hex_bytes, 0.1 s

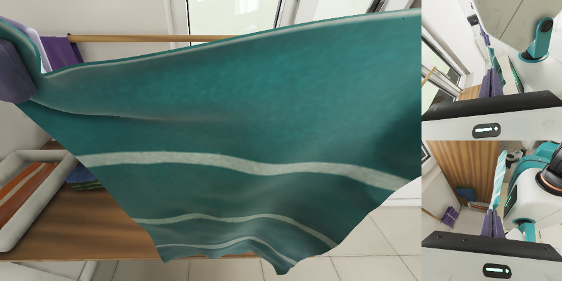R 126 14 74, -67 74 5, -1 7 -100, 2. L -89 18 71, 92 39 6, -2 19 -98, 2. Base. Head 0 42. Camera 468, 0 67 74, 100 0 0

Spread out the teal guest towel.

800800800800800800FFF800800800800800800FFF800800800800800
